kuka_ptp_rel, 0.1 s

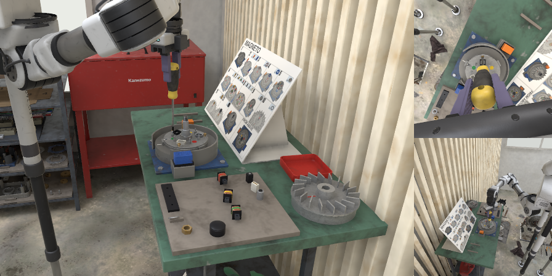R joints 41 110 -72 128 -65 92 -57, 546 161 212, 2 -2 -100, 54 84 0, 31. Torso joints 662. Base. Camera 636 -888 519, 1 90 -43, 100 0 2

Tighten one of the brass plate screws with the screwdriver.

PTP_REL {A1 0.12, A2 0.50, A3 -0.35, A4 -0.33, A5 0.55, A6 -0.39, A7 11.71}
GRIP(24.5)
